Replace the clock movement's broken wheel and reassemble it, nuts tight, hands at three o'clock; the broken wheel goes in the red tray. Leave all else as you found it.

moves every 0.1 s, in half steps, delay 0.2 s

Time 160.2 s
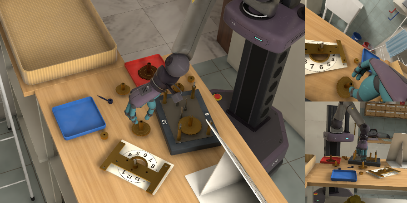C548 R503823523500600500404500473024t515527624i524566625m506566625r490540566l479539560e560714594

R501522504
hold
hold
hold
Rt500504500i500497500m500495500
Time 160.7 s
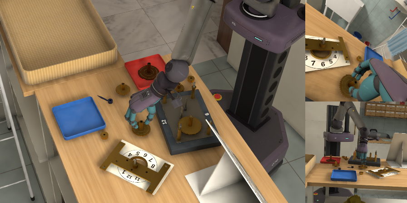C548 R503827523500600500404500473024t515527624i524566625m506566625r490540566l479539560e560716592

hold
Ri500497500m500495500
Rt500503500i500496500m500495500
Rt500503500m500495500
Rt500503500i500496500m500495500
Rt500503500i500496500m500495500
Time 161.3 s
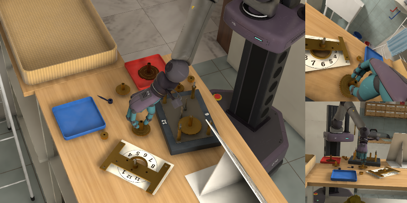C548 R503827523500600500404500473013t515532624i524561625m506559625r490540566l479539560e560716592

Rt500499500i500496500m500497500
Ri500496500m500500499
R501500501i500496500
Ri500496500
Ri500495500
